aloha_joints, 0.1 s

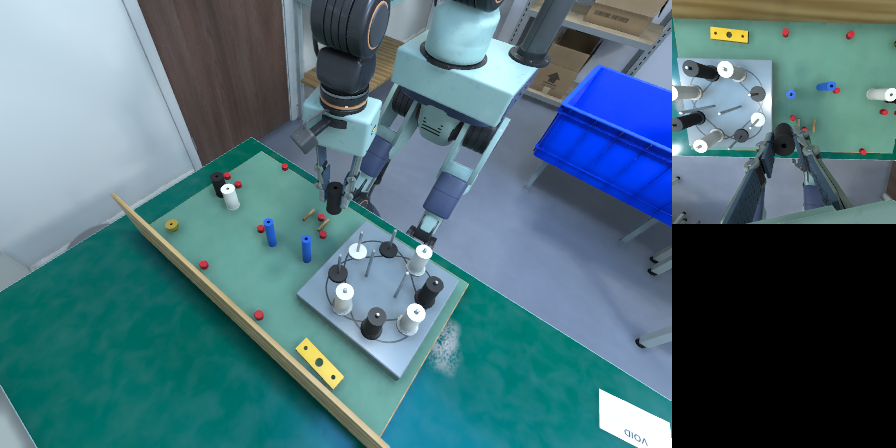R joints 4 28 7 118 -6 34 -10, 455 14 178, 0 0 -100, 29 -96 0, 29. Torso joints 308. Base. Camera 760 233 589, -49 -34 -80, -63 77 6
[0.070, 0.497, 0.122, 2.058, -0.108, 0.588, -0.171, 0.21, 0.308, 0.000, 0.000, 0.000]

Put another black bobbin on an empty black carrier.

[-0.018, 0.445, 0.164, 2.117, -0.131, 0.584, -0.154, 0.00, 0.308, 0.000, 0.000, 0.000]
